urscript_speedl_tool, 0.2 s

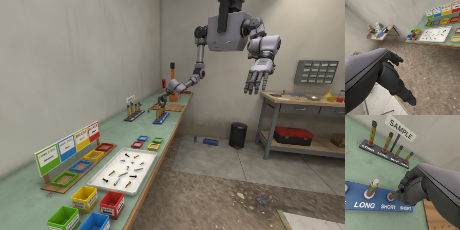R -82 370 1393, 0 100 -1, -85 1 53, 11, tips 14 33 124, 22 59 125, 5 59 125, -12 43 55, -28 40 51. L 366 110 738, 0 100 0, 66 0 75, 96, tips 15 12 123, 26 -105 124, 5 -106 125, -16 -106 122, -40 -102 103. Base. Camera 464, 1 31 95, 100 -2 0

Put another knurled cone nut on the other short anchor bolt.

speedl(in_tool([0.001, 0.007, 0.002, 0.02, -0.03, 1.99]), a=5) # right
rq_move(255) # right
set_thumb([0.000, 0.000, 0.000]) # right
set_index([0.000, 0.000, 0.000]) # right
set_middle([0.000, 0.000, 0.000]) # right
set_ring([0.000, 0.000, 0.000]) # right
set_little([0.000, 0.000, 0.000]) # right
speedl(in_tool([0.000, 0.000, 0.000, 0.00, 0.00, 0.00]), a=5) # left
rq_move(0) # left
set_thumb([0.000, 0.000, 0.000]) # left
set_index([0.000, 0.000, 0.000]) # left
set_middle([0.000, 0.000, 0.000]) # left
set_ring([0.000, 0.000, 0.000]) # left
set_little([0.000, 0.000, 0.000]) # left
set_base([0.000, 0.000, 0.00])
